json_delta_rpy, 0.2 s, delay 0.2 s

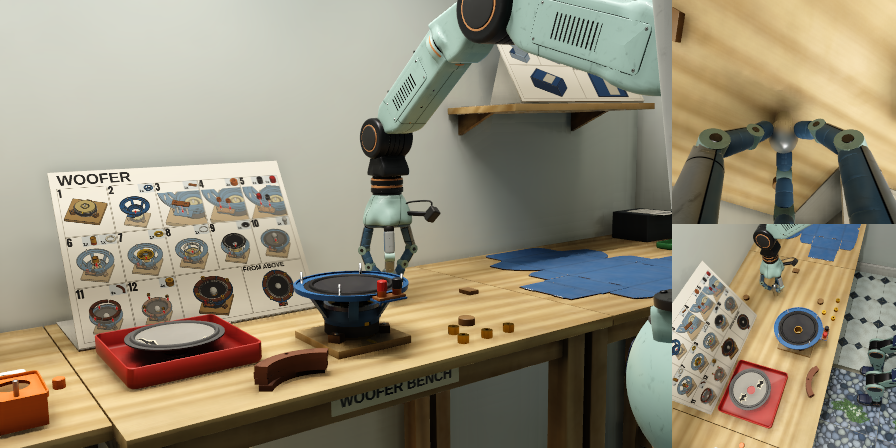R 621 -51 54, 0 0 -100, 11 99 0, 26, tips 0 -21 146, 18 10 146, -18 11 146. Base. Camera -349 746 321, 81 -57 -14, -58 -82 -3

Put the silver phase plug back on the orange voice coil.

{"arm": {"position": {"x": -4.5, "y": 5.3, "z": 48.7}, "grip": 0.08, "index": {"index_x": -0.9, "index_y": 0.0, "index_z": -0.8}, "middle": {"middle_x": 1.0, "middle_y": -0.6, "middle_z": -0.5}}}
